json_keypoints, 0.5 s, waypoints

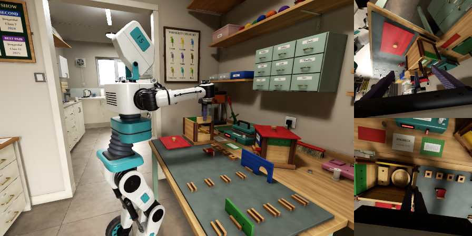R 555 -170 991, 0 0 -100, -36 -93 0, 8. L 479 137 1095, 17 -71 -68, 97 23 0, 128. Base. Camera -370 -931 1240, 64 74 -20, 76 -65 0
{"right": {"points": [555.2, -169.9, 1110.8, 559.6, -156.9, 990.8, 549.6, -182.8, 990.8]}, "left": {"points": [458.6, 222.5, 1176.9, 550.6, 154.3, 1094.8, 406.6, 120.1, 1095.2]}, "base": [0.0, 0.0, 0.000]}

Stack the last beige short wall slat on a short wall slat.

{"right": {"points": [555.2, -170.3, 1059.7, 558.3, -160.8, 939.7, 551.1, -179.5, 939.7]}, "base": [-0.1, 0.1, 0.000]}
